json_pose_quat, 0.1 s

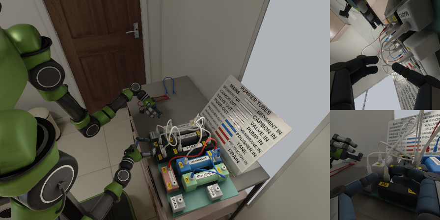R 433 46 954, 96 27 1, 27 -96 0, 27, tips 0 -22 129, 12 21 131, -12 21 131. L 516 169 989, 2 -100 -5, 71 5 -70, 26, tips 0 22 130, 12 -21 131, -12 -21 130. Base. Camera 250 -514 1757, 30 65 -70, 91 -41 1
{"right": {"position": [0.433, 0.046, 0.954], "rotation": [0.099, -0.695, -0.097, -0.705], "gripper": 0.027, "thumb": [0.000, -0.022, 0.129], "index": [0.012, 0.021, 0.131], "middle": [-0.012, 0.021, 0.131]}, "left": {"position": [0.516, 0.169, 0.989], "rotation": [0.273, 0.271, 0.671, -0.634], "gripper": 0.026, "thumb": [0.000, 0.022, 0.130], "index": [0.012, -0.021, 0.131], "middle": [-0.012, -0.021, 0.130]}, "base": [0.000, 0.000, 0.000]}

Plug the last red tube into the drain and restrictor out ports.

{"right": {"position": [0.426, 0.045, 0.960], "gripper": 0.026}, "left": {"position": [0.516, 0.171, 0.993], "thumb": [0.000, 0.022, 0.129], "index": [0.012, -0.021, 0.130]}}
